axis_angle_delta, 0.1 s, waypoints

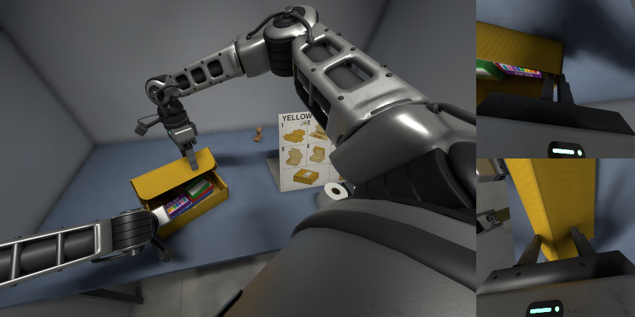R 467 -149 192, -21 1 -98, 98 -4 -21, 60. L 422 24 69, 52 -2 -86, 5 100 0, 9. Base. Head -39 45. Camera 102 -51 544, 56 -44 -70, -62 -78 0

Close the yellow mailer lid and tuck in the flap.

right position: 0.4 -0.1 -0.8; rotation: -0.05 -1.00 0.01 6.1; gripper: 5.2
left position: -0.1 0.1 -1.0; rotation: -0.07 0.99 -0.11 1.2; gripper: 0.0
base: 0.0 0.0 0.0
head: -0.4 0.0
